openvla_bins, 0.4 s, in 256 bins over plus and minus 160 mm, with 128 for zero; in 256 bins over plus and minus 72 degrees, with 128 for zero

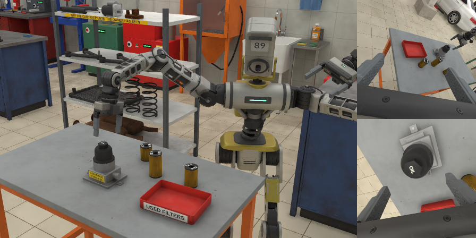R -281 50 1532, -11 97 20, 63 -9 77, 100. L 508 -123 1393, -84 51 -20, -51 -61 61, 110. Base. Camera 815, 1 -93 -36

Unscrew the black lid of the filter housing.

115 176 144 138 193 138 232 128 128 128 128 128 128 255 128 128 128
